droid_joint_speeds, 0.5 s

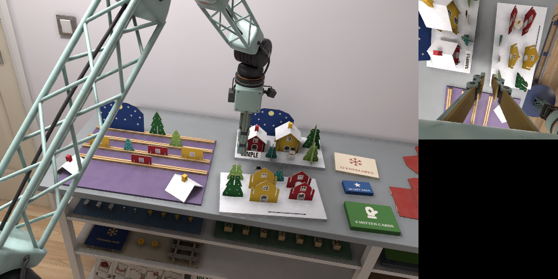R joints 26 40 93 -1 47 60, 774 -365 132, 0 -1 -100, -100 -9 0, 22. Torso joints 56. Camera -255 -398 857, 81 12 -57, 18 -98 5

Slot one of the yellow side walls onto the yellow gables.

[-0.27, -0.05, 0.16, 0.01, -0.10, 0.35, 0.87, 0.000]
